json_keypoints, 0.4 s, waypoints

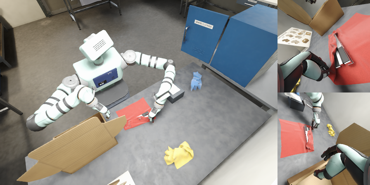R 390 -138 182, -15 -8 -99, 87 47 -17, 40, tips 12 13 105, 18 65 106, 3 65 105. L 529 132 34, 5 0 -100, -28 96 -1, 0, tips 13 -34 103, 18 -46 104, 3 -46 105. Base. Camera 884 -138 925, -54 28 -79, 54 84 -7
{"right": {"points": [408.3, -128.5, 300.7, 364.1, -152.1, 187.6, 416.1, -124.3, 177.3], "thumb": [12.0, 12.9, 104.5], "index": [17.9, 65.3, 105.6], "middle": [3.3, 65.3, 105.4]}, "left": {"points": [523.1, 131.3, 153.6, 525.9, 141.3, 33.7, 531.6, 122.1, 33.9], "thumb": [13.2, -34.1, 103.0], "index": [17.7, -46.1, 104.2], "middle": [3.4, -46.2, 104.6]}, "base": [0.0, 0.0, 0.000]}

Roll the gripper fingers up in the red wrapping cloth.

{"right": {"points": [408.2, -128.5, 300.7, 364.1, -152.0, 187.5, 416.1, -124.1, 177.3], "thumb": [12.2, 13.3, 104.5], "index": [17.9, 65.5, 105.6], "middle": [3.3, 65.1, 105.4]}, "left": {"points": [504.9, 135.7, 163.5, 516.5, 148.5, 44.3, 521.5, 129.1, 44.4], "thumb": [13.2, -36.1, 102.3], "index": [17.5, -44.2, 103.6], "middle": [3.4, -45.9, 104.5]}, "base": [0.0, -0.2, 0.000]}
